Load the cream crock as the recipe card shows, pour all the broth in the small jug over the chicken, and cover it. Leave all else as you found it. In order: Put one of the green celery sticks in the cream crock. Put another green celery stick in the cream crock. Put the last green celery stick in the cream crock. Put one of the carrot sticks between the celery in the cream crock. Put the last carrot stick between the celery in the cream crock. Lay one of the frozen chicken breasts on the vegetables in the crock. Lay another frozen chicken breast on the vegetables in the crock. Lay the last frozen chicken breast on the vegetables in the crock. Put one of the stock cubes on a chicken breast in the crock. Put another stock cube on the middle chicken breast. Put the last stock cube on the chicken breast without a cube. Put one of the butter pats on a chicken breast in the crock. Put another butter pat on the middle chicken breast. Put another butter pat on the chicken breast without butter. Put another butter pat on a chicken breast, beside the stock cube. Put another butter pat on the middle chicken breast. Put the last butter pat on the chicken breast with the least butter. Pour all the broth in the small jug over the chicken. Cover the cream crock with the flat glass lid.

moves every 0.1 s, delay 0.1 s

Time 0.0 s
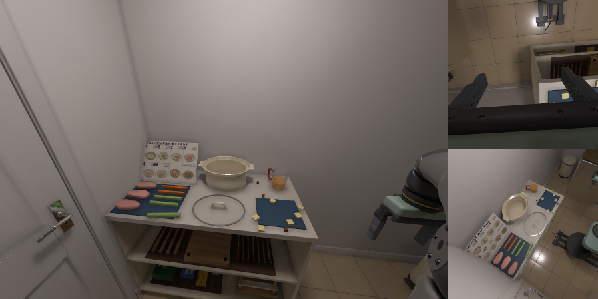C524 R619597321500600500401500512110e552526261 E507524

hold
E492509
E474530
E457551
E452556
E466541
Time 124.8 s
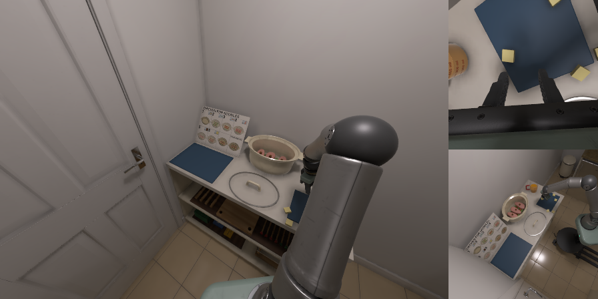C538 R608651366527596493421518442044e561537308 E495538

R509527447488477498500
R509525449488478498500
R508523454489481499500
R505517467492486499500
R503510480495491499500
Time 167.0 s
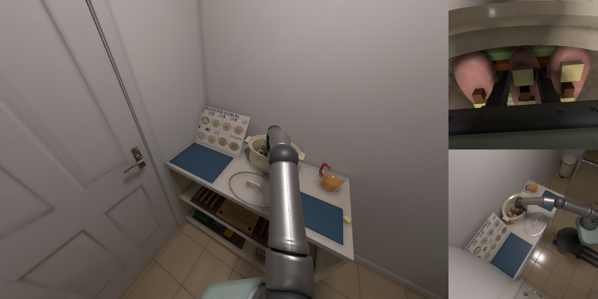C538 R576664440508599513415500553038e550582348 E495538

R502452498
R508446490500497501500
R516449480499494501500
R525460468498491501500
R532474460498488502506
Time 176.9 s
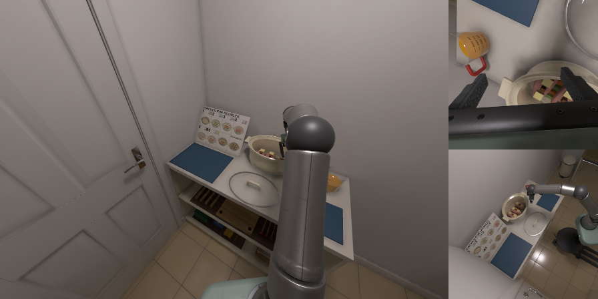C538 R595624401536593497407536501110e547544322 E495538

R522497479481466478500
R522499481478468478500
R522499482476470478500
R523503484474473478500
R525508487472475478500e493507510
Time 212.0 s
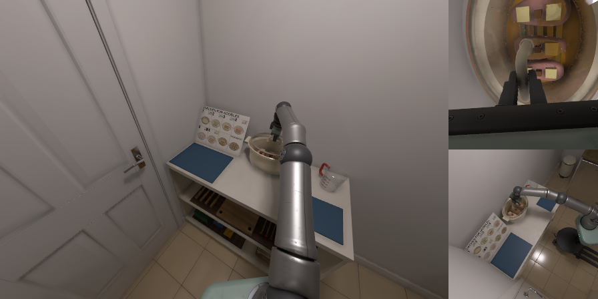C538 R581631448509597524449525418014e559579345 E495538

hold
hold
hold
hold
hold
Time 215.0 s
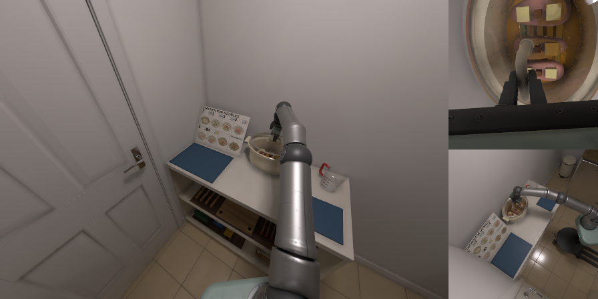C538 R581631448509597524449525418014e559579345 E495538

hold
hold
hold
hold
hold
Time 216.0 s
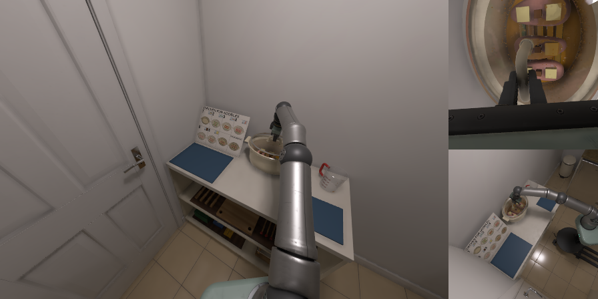C538 R581631448509597524449525418014e559579345 E495538

hold
hold
hold
hold
hold
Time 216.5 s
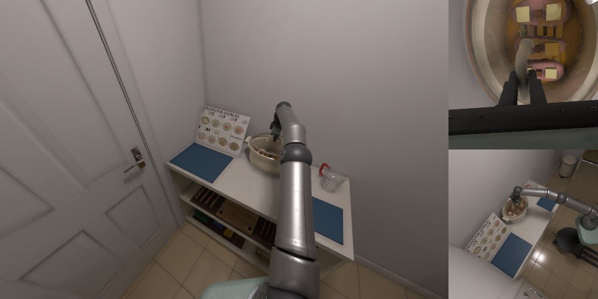C538 R581631448509597524449525418014e559579345 E495538

hold
hold
hold
hold
hold
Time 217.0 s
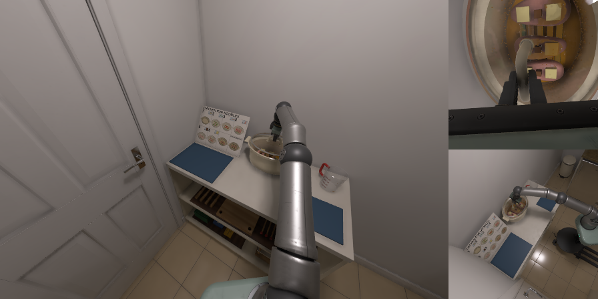C538 R581631448509597524449525418014e559579345 E495538

hold
hold
hold
hold
hold
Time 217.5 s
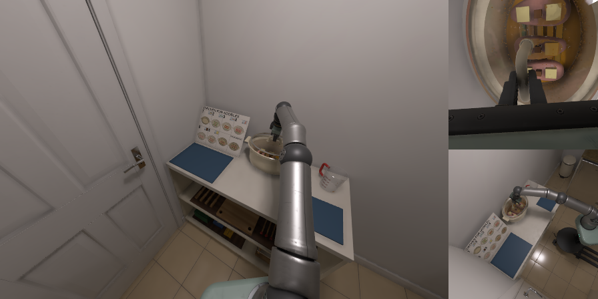C538 R581631448509597524449525418014e559579345 E495538

hold
hold
R500504499
R500511499
R500512499
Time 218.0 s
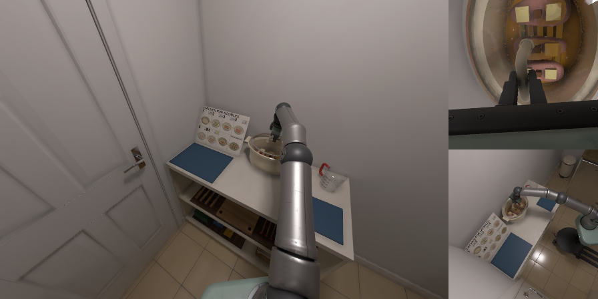C538 R581633448509597524449525418014e559579344 E495538

R500510499
R500508499
R500507500
hold
R499500499
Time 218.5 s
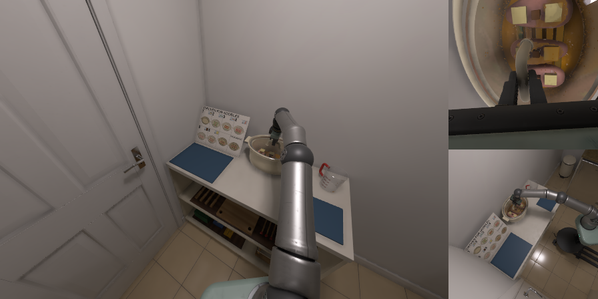C538 R581639448509597524449525418014e560579344 E495538

hold
hold
hold
hold
hold
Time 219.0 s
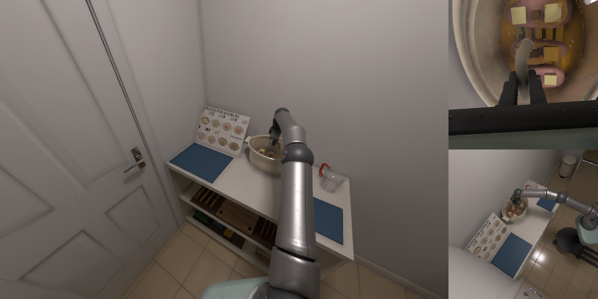C538 R581639448509597524449525418014e560579344 E495538

hold
R500501500500500500535
R500499500
R499493499
R499485496
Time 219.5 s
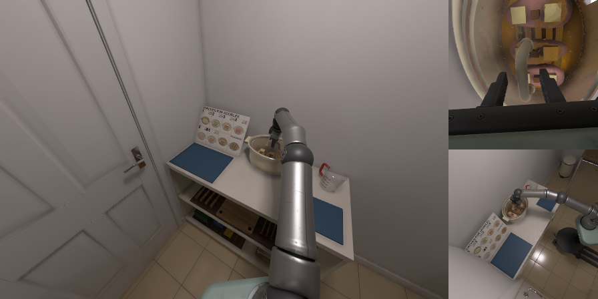C538 R581639448509597524449525418049e560579344 E495538

R498478491
R497472486
R493472475
R491474464
R490476458
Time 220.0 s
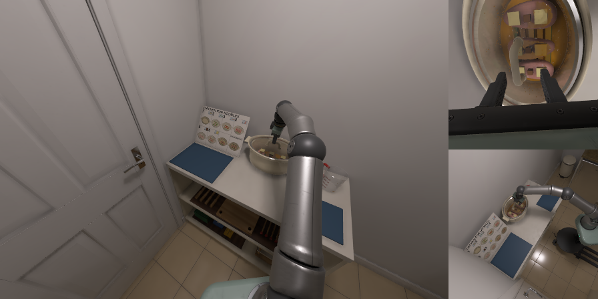C538 R578625438509597524449525418049e560565337 E495538

R489478457e499454459
R489479457
R491481460
R493486471
R495491482
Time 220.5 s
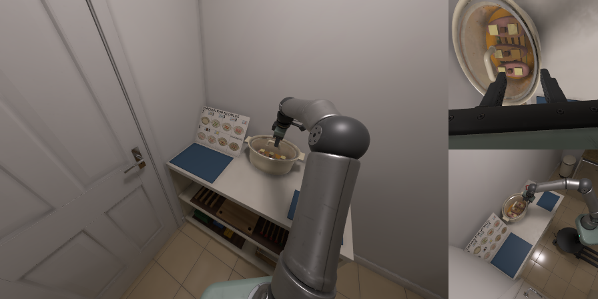C538 R573615418509596525449526418049e558540315 E495538

R498496492
R499499498
R500501500
hold
hold
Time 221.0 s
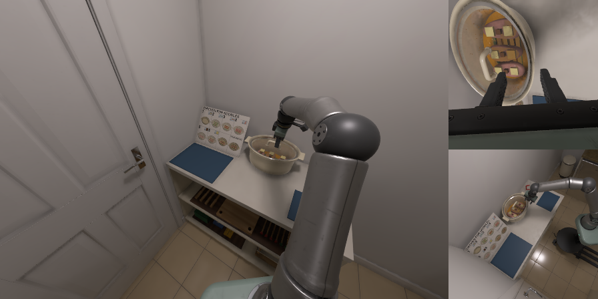C538 R572612413509597524449525418049e557537310 E495538

hold
hold
hold
hold
hold
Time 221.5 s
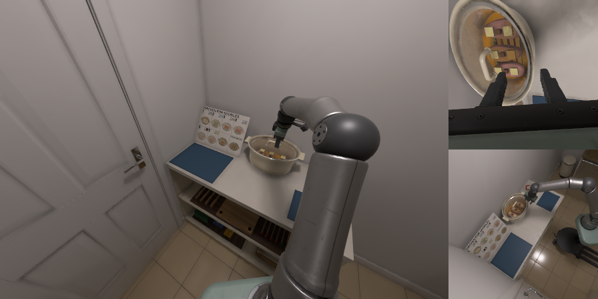C538 R572612413509597524449525418049e557537310 E495538

hold
hold
hold
hold
hold
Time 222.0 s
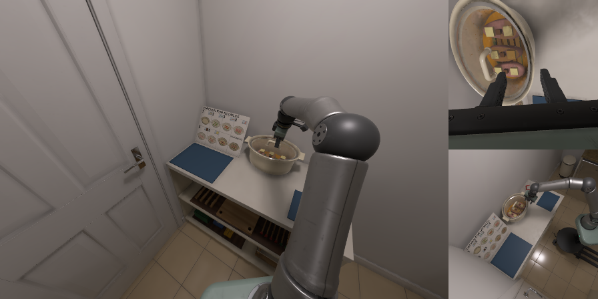C538 R572612413509597524449525418049e557537310 E495538

hold
hold
hold
hold
hold
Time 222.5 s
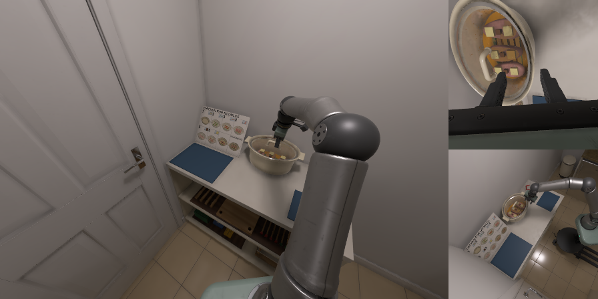C538 R572612413509597524449525418049e557537310 E495538

hold
hold
hold
hold
hold
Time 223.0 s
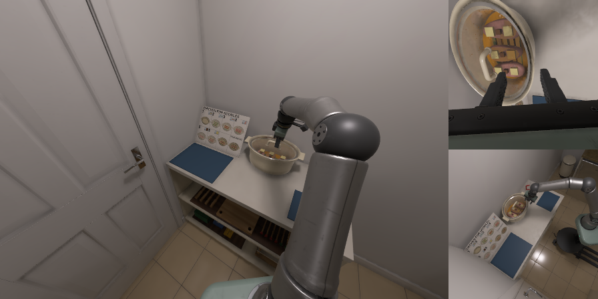C538 R572612413509597524449525418049e557537310 E495538

hold
hold
hold
hold
hold
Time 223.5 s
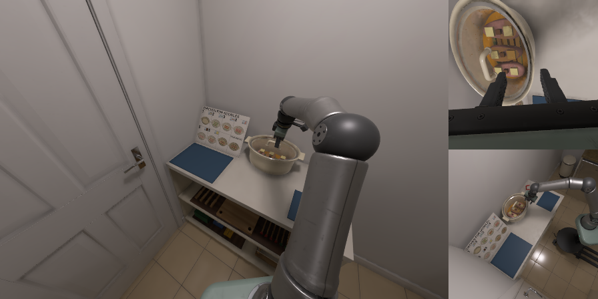C538 R572612413509597524449525418049e557537310 E495538

hold
hold
hold
hold
hold
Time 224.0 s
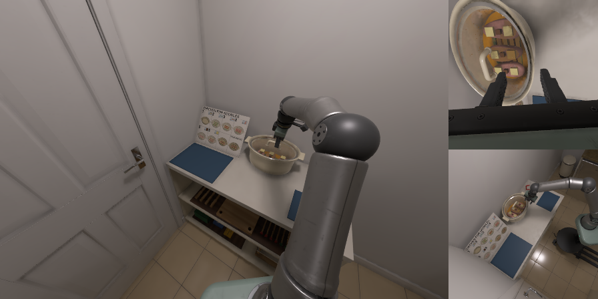C538 R572612413509597524449525418049e557537310 E495538

hold
hold
hold
hold
hold
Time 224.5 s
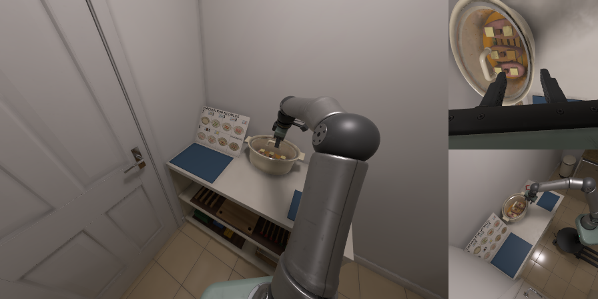C538 R572612413509597524449525418049e557537310 E495538

hold
hold
hold
hold
hold
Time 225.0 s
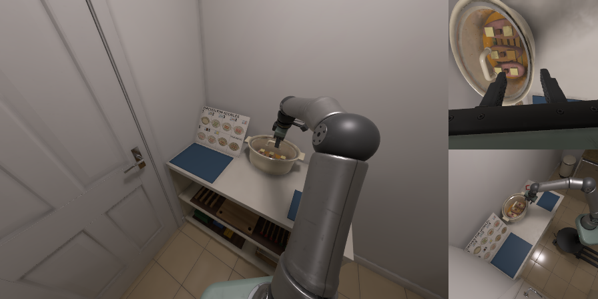C538 R572612413509597524449525418049e557537310 E495538

hold
hold
hold
hold
hold
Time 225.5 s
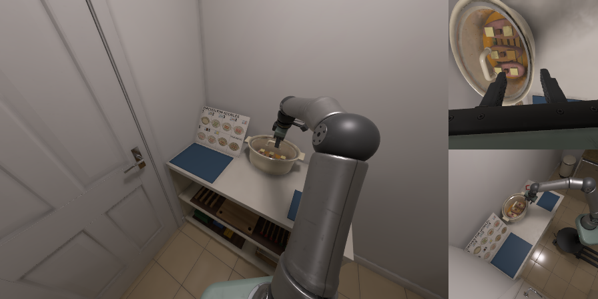C538 R572612413509597524449525418049e557537310 E495538

hold
hold
hold
hold
hold
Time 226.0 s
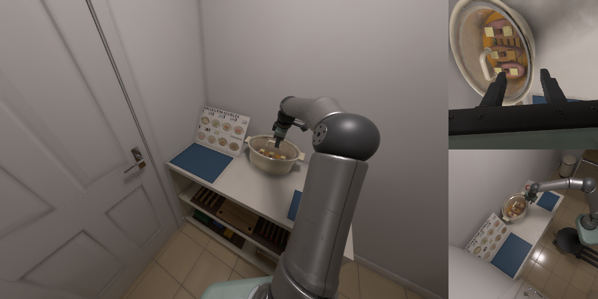C538 R572612413509597524449525418049e557537310 E495538

hold
hold
hold
hold
hold
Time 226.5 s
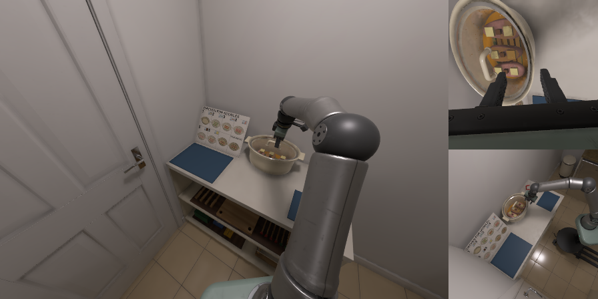C538 R572612413509597524449525418049e557537310 E495538

hold
hold
hold
hold
hold
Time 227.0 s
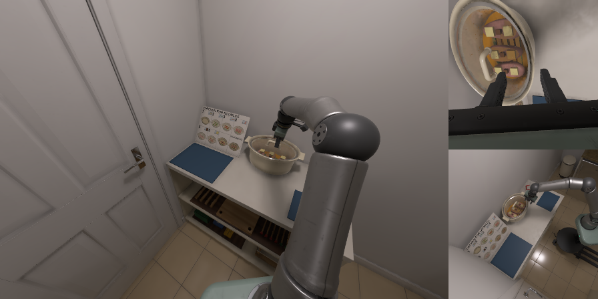C538 R572612413509597524449525418049e557537310 E495538

hold
hold
hold
hold
hold
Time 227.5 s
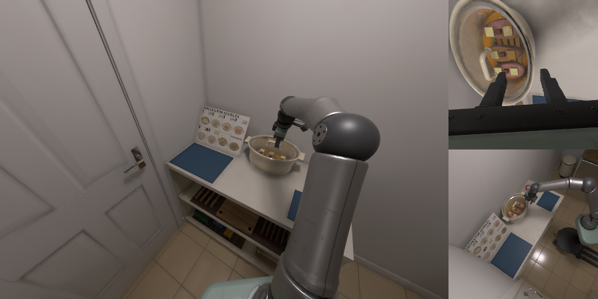C538 R572612413509597524449525418049e557537310 E495538

hold
hold
hold
hold
hold
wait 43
done
